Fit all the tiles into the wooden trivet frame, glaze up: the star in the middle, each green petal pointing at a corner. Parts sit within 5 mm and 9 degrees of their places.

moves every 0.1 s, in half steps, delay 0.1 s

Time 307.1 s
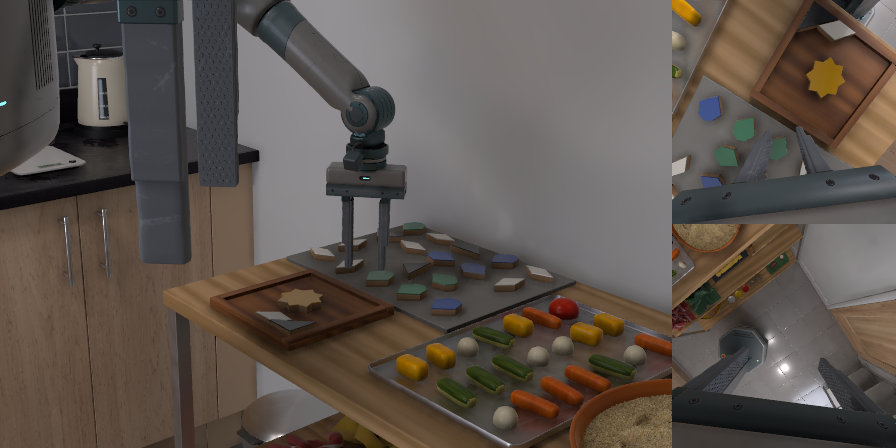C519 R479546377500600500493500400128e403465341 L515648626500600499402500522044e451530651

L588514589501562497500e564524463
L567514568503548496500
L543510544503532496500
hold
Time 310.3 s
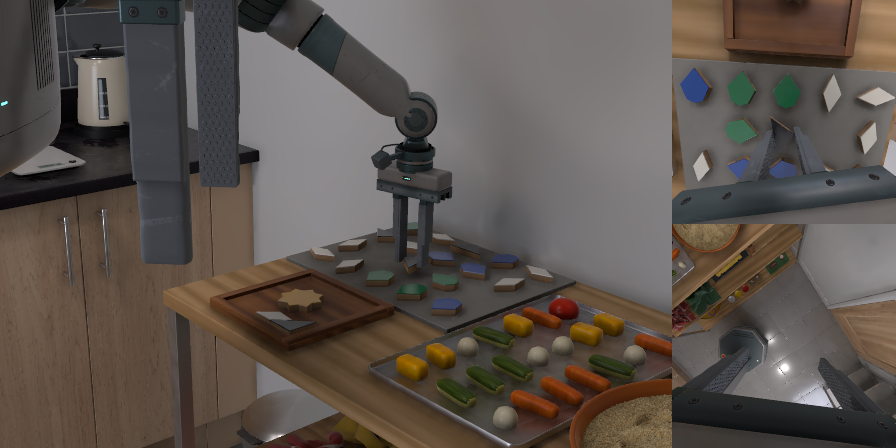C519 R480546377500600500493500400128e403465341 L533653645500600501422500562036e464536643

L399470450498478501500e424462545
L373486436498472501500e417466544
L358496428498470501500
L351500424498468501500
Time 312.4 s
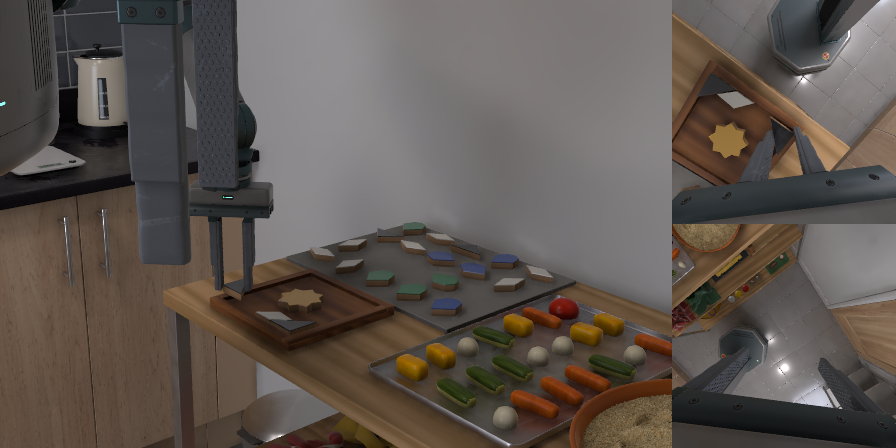C519 R479546377500600500493500400128e403465341 L458652608500600500400500509036e423526660

L498520501
L498514501
L497508499500500500500
L497504499
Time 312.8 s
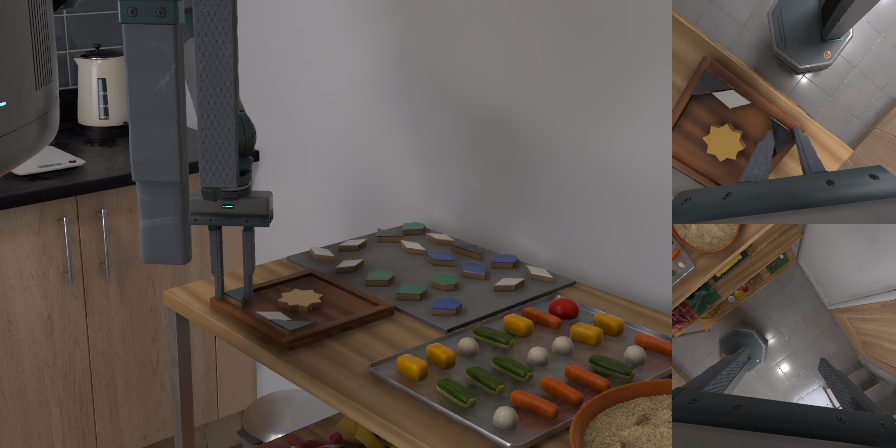C519 R480546377500600500493500400128e403465341 L458655608501600500400501509036e426528659

hold
hold
hold
L500500500500500500510
L500500500500500500505
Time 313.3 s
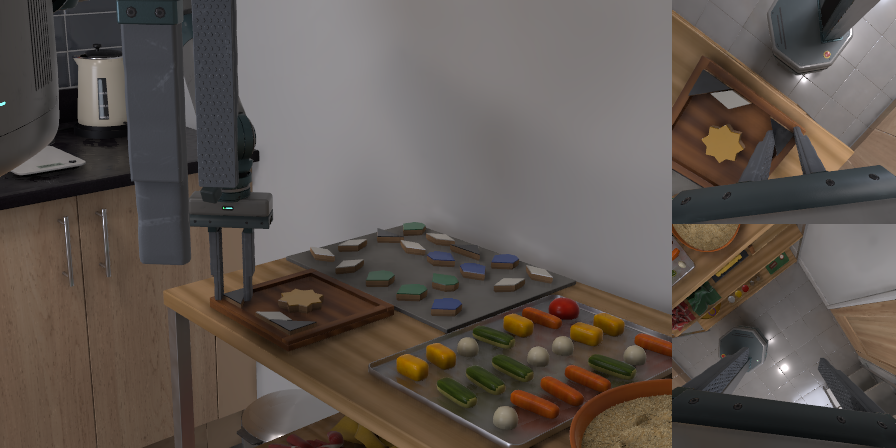C519 R479546377500600500493500400128e403465341 L458656608500600500400500509036e426528659

hold
hold
L497490499
L497474499
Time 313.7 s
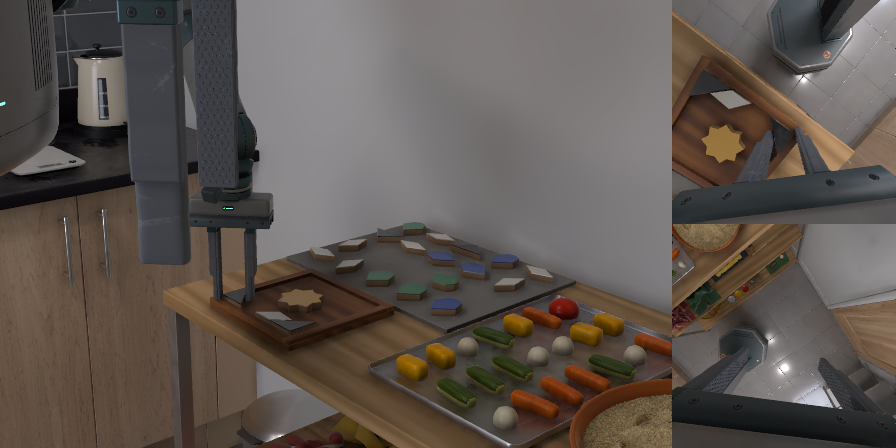C519 R479546377500600500493500400128e403465341 L458656608500600500400500509041e426528659

L509460514500502500500
L524454537500508500500
L549464570500516500500
L571478599500522500500
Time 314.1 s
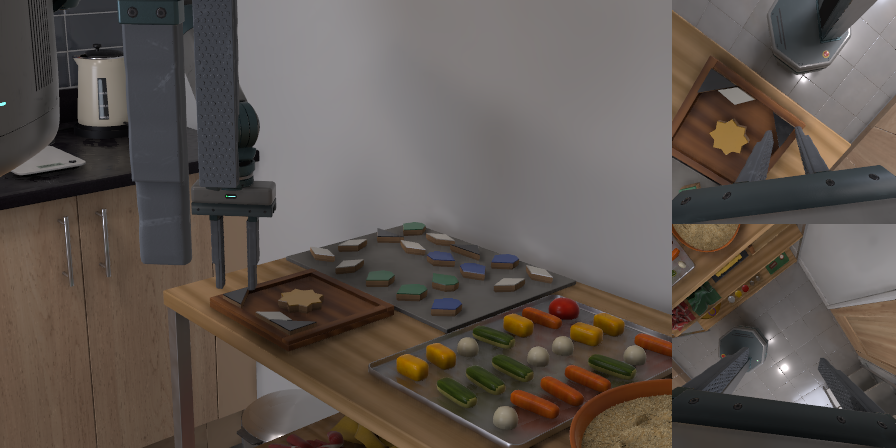C519 R479546377500600500493500400128e403465341 L460651610500600500401500511041e422525660

L588492620500526500496
L594496628500526500500
L595498630500528500500
L595498630500528500500
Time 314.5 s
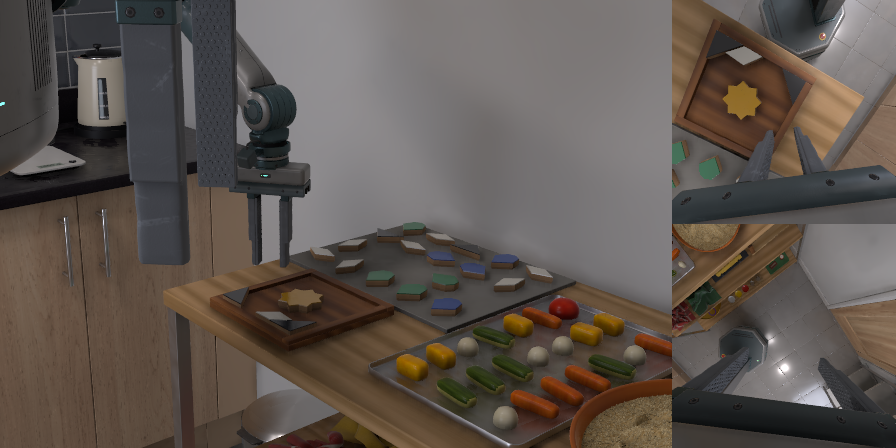C519 R479546377500600500493500400128e403465341 L474648630500600500403500525037e419523660

L595500630502530499500
L594502628501530497500
L590506625501528497500e575522485
L586512621502526499500
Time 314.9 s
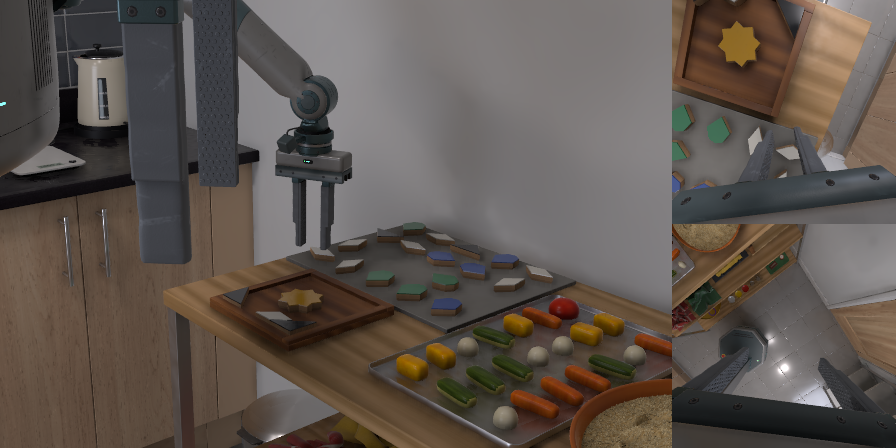C519 R479546377500600500493500400128e403465341 L491648653499600499409500541037e427526659

L575514602504522498500
L556514575504518498500
L533510546504512498500
L513504523
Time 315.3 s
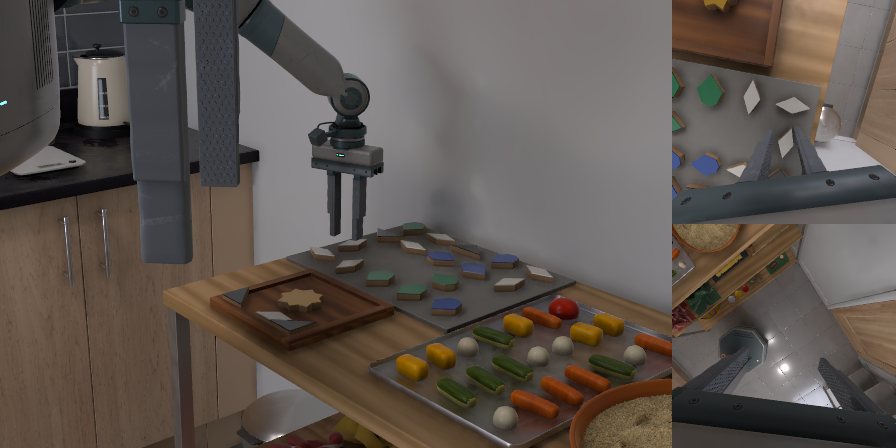C519 R480546377500600500493500400128e403464341 L506651672500600499416500554037e441531655

hold
L498498501
hold
hold
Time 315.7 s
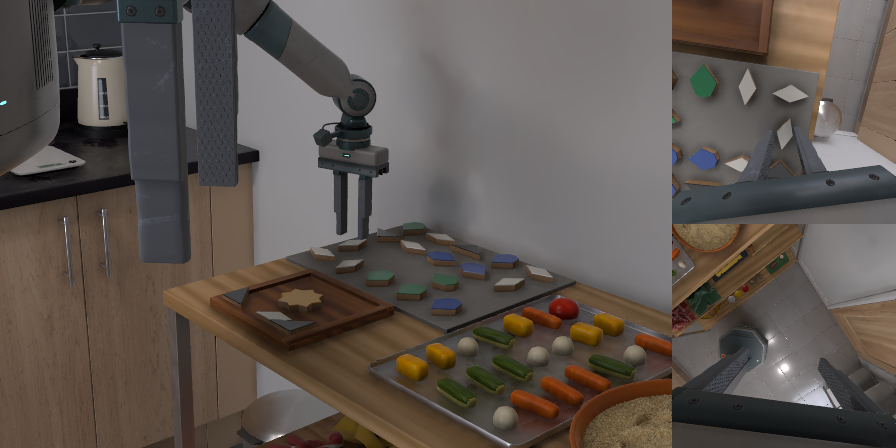C519 R479546377500600500493500400128e403465341 L507652675500600500417500556037e443532654

L497512499
L495522498
L495526498
L495520498
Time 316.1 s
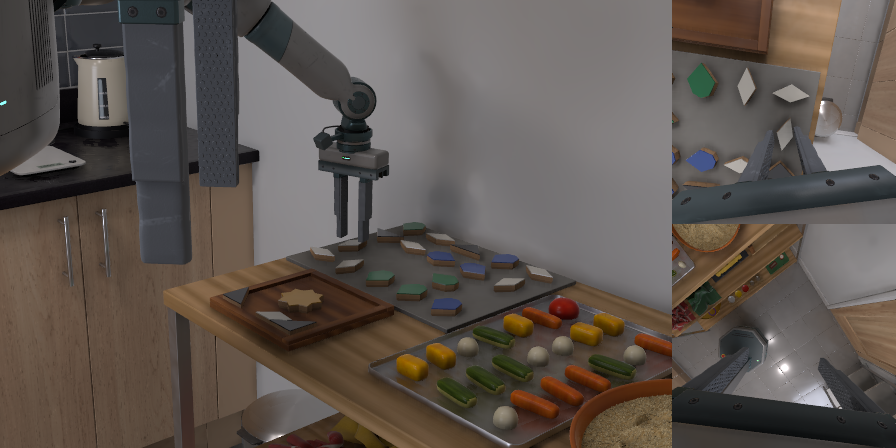C519 R479546377500600500493500400128e403464341 L508654675500600500417500556037e444533654

L497512499
L497504499500500500489
hold
hold
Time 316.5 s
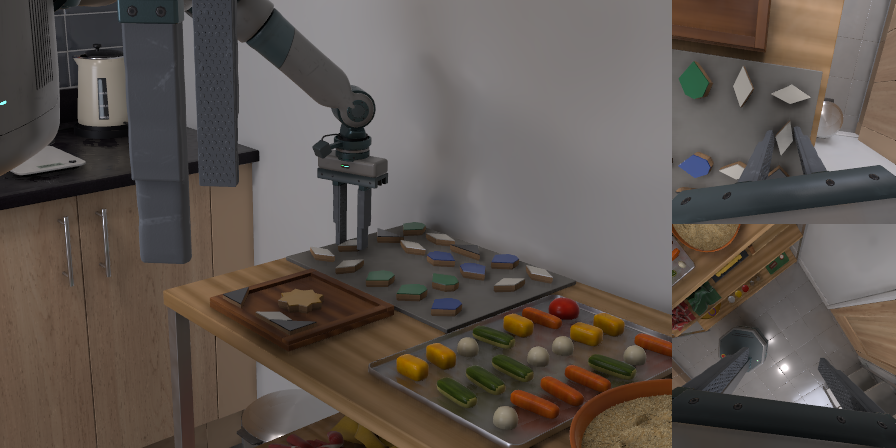C519 R479546377500600500493500400128e403464341 L507657675500600500417500556037e445535653

hold
hold
L499498498
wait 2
L499478498
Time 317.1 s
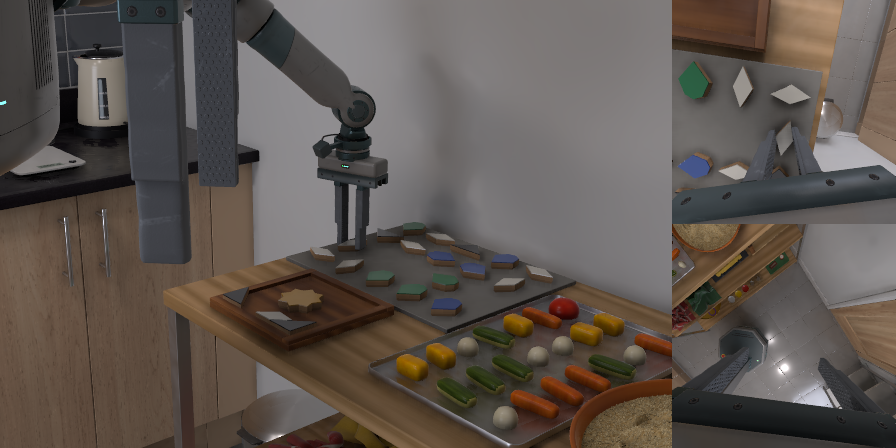C519 R479546377500600500493500400128e403464341 L507657675500600500417500556029e445535653

L495458494500498500500
L482448471500486500500
L466454441500472500500
L448470405500456500500
